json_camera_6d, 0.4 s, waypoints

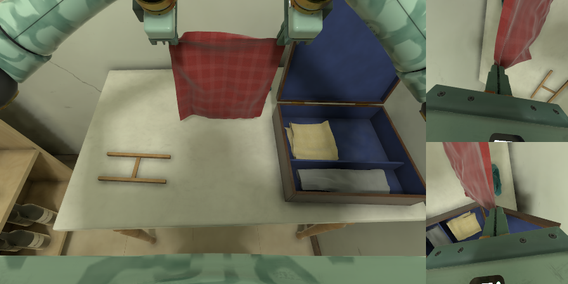R 154 -229 450, 0 4 100, 0 -100 4, 2. L -89 -231 452, 0 3 100, -1 100 -3, 2. Base. Head 0 58. Camera 566, 0 -53 -85
{"right": {"position": [0.154, -0.229, 0.450], "rotation": [-1.000, -0.004, 0.000, 0.004, -0.999, 0.044], "gripper": 0.002}, "left": {"position": [-0.089, -0.231, 0.452], "rotation": [1.000, 0.005, -0.003, -0.005, 0.999, -0.032], "gripper": 0.002}, "base": [0.000, 0.000, 0.000], "head": [0.001, 1.013]}

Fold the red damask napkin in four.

{"right": {"position": [0.153, -0.239, 0.480], "rotation": [-1.000, -0.004, 0.001, 0.004, -0.999, 0.042], "gripper": 0.003}, "left": {"position": [-0.089, -0.240, 0.481], "rotation": [1.000, 0.006, -0.004, -0.006, 1.000, -0.028], "gripper": 0.004}, "base": [0.000, 0.000, 0.001], "head": [0.009, 1.012]}
